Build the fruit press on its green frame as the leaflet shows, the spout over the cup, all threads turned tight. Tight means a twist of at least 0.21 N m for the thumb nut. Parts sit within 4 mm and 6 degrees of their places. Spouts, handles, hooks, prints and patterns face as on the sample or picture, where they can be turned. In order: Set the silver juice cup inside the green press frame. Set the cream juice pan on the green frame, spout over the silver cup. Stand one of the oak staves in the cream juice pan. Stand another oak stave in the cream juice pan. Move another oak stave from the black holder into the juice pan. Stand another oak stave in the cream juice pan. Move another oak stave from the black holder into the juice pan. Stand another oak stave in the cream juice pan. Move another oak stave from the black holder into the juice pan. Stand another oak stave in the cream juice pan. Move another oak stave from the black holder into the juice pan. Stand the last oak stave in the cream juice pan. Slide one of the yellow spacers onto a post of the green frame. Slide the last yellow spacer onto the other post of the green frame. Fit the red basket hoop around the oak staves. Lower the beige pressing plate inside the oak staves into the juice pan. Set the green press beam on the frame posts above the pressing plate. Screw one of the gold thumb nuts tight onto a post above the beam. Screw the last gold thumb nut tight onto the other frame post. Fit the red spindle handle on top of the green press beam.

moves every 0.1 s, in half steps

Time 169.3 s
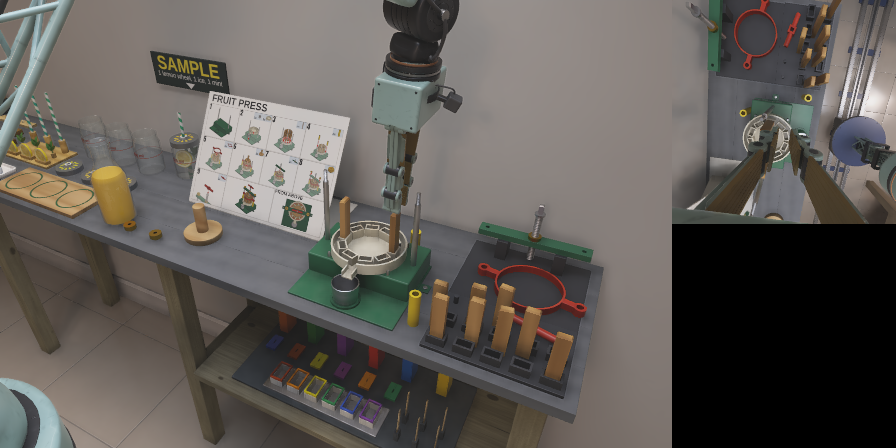C534 R524627459493600505451501413022e456468404

R514518392510500522500
R525524394510500522500
R543528401510500522500
R554532409510500522500
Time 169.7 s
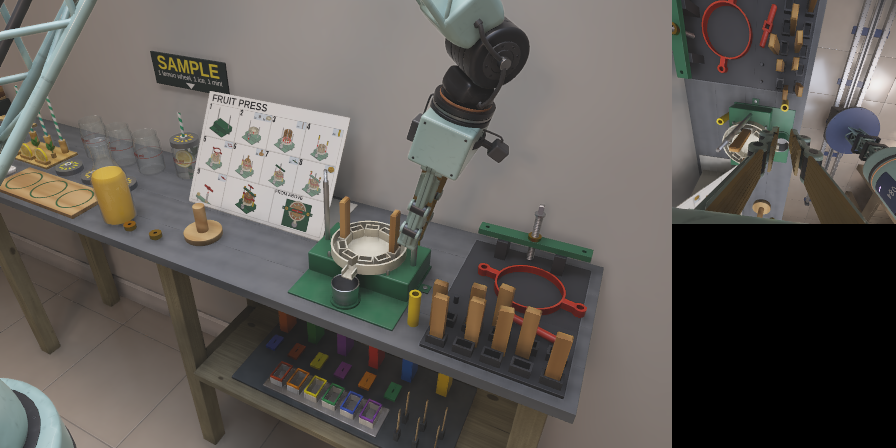C534 R531632437478596514451501413022e468470390

R565534421508500521500
R566536433507502517500
R546538458502502510500
R520538480500500503500
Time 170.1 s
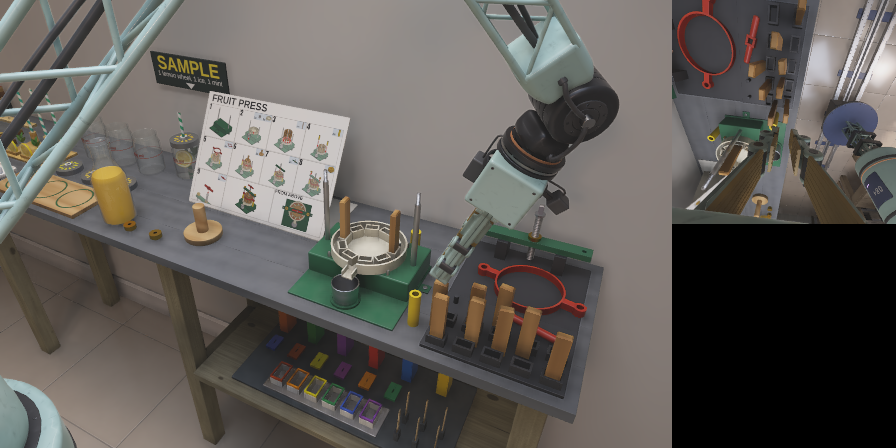C534 R543640425467592519450500413021e486482381

R504526498
hold
hold
R500498500499500499500
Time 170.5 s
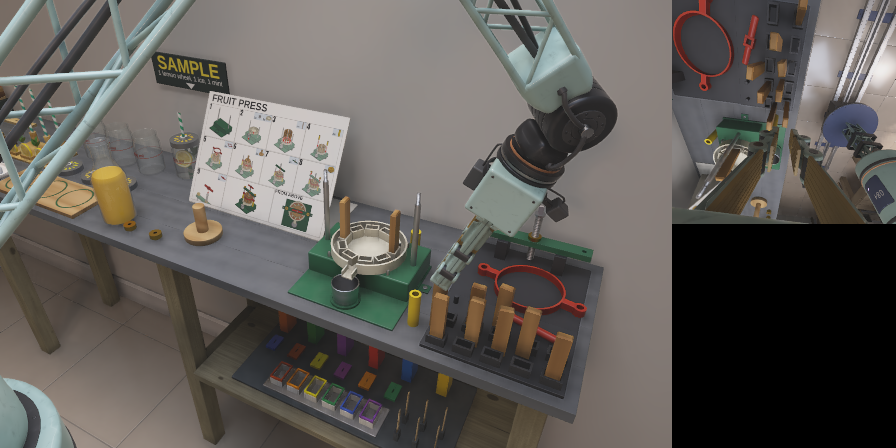C534 R543642425467593519450500413021e488484382

hold
R500504500
R500518500
R501534501500498500500
